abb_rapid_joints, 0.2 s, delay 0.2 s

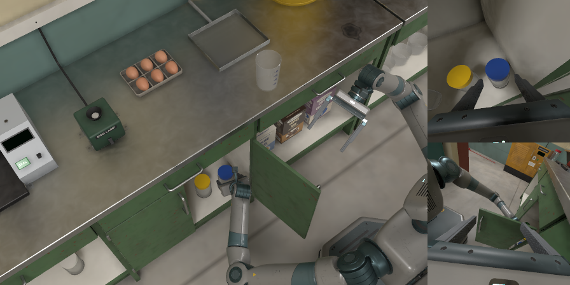R joints 84 28 -40 110 115 -82 158, 475 16 600, -14 81 -57, 94 29 17, 128. L joints 45 42 -52 96 40 -60 -151, 755 267 114, 62 -18 -76, -27 -96 0, 90. Torso joints 181. Camera -40 767 1992, 46 -25 -85, -57 -82 -6
T_ROB_R: MoveAbsJ [84.4,27.6,-40.2,110.0,115.3,-81.6,157.9], vmax, fine, tool0;
T_ROB_R: g_MoveTo 128.0;
T_ROB_L: MoveAbsJ [44.7,42.4,-51.9,95.9,40.2,-59.8,-151.1], vmax, fine, tool0;
T_ROB_L: g_MoveTo 90.3;
Set_torso [181.5];

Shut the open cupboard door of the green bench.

T_ROB_L: MoveAbsJ [42.1,53.5,-48.8,112.6,43.0,-65.5,-144.2], vmax, fine, tool0;
T_ROB_L: g_MoveTo 97.1;
